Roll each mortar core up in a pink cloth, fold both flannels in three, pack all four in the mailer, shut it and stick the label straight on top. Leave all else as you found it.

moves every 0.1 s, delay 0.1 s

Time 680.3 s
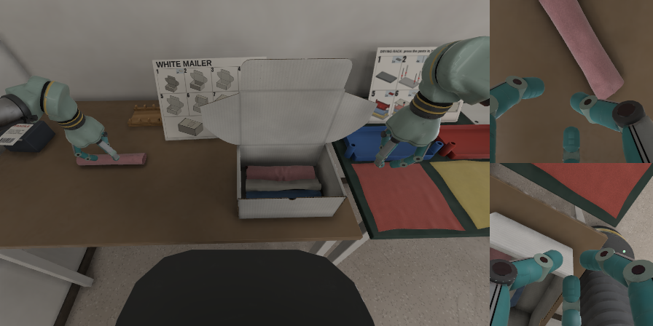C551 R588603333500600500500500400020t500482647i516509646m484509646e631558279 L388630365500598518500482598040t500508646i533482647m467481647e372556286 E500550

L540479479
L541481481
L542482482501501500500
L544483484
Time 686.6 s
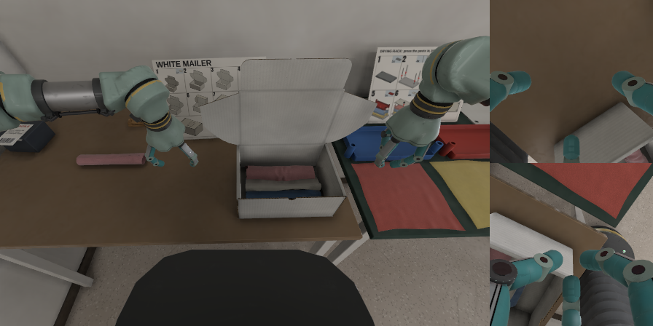C550 R589602338500600500501500400020t500482647i516509646m484509646e632557284 L450615353500598522499478598085t500551647i544475647m456475647e389546305 E500550

L441511510
L442511510
L447510510
L450510510
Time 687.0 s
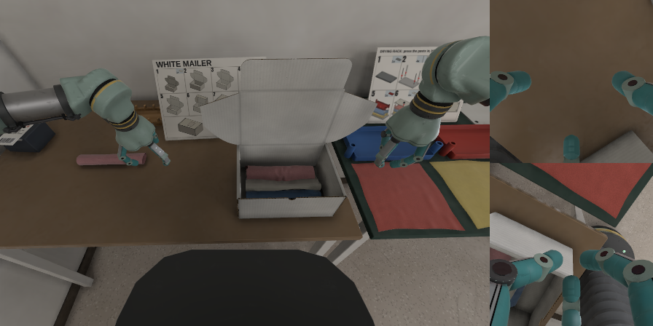C551 R588603333500600500500500400020t500482647i516509646m484509646e631558279 L428620354500598520500480598085t500551647i544475647m456475647e378550293 E500550

L454510510
L455511511
L456511512
L456512513
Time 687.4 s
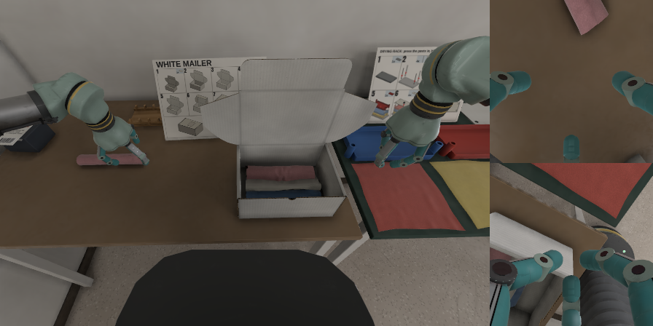C551 R588603333500600500500500400020t500482647i516509646m484509646e631558279 L411624358500598520500480598085t500551647i544475647m456475647e373553288 E500550

L457513514
L458514514
L458515515
L459516516
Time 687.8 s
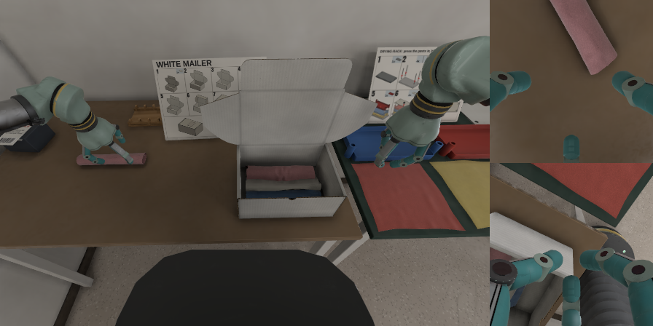C551 R588603333500600500500500400020t500482647i516509646m484509646e631558279 L396629363500598520500480598085t500551647i544475647m456475647e372556286 E500550

L460517517
L462517517
L468515515
L476511512
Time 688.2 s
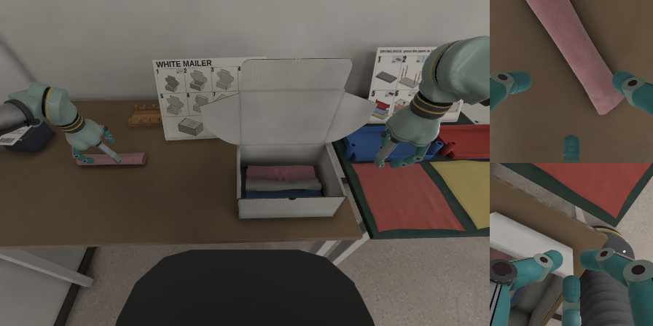C551 R588603333500600500500500400020t500482647i516509646m484509646e631558279 L382636369501598520500480598085t500551647i544475647m456475647e374560289 E500550

L486505506
hold
L499499499
hold
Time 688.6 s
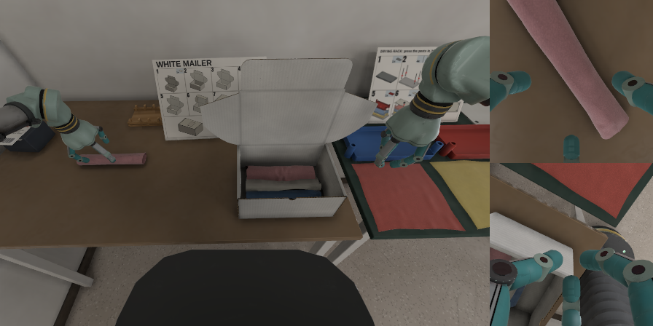C551 R588603333500600500500500400020t500482647i516509646m484509646e631558279 L375639372500598520500480598085t500551647i544475647m456475647e377562292 E500550

hold
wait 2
L501498499
L502498499
hold
